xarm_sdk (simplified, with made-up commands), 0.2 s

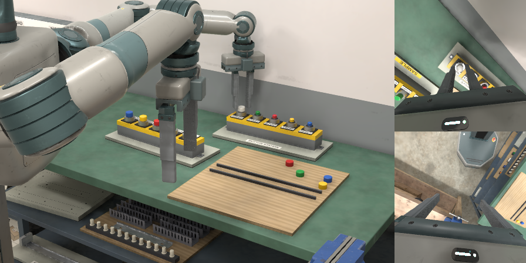R 495 -165 311, 0 0 -100, 0 100 0, 128. L 439 729 99, 0 -1 -100, 86 52 -1, 32. Base. Camera 807 -1221 820, -24 89 -38, 97 25 0
right.set_servo_cartesian([495.1, -165.4, 311.4, -179.9, -0.1, 180.0])
right.set_gripper_position(850)
left.set_servo_cartesian([439.3, 729.0, 98.7, -179.7, 0.2, 121.2])
left.set_gripper_position(213)
base.move(0.0, 0.0, 0.0)

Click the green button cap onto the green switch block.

right.set_servo_cartesian([494.9, -165.6, 311.3, -180.0, -0.1, 180.0])
left.set_servo_cartesian([454.0, 709.5, 130.2, -179.7, 0.2, 121.2])
base.move(0.0, -0.1, 0.0)
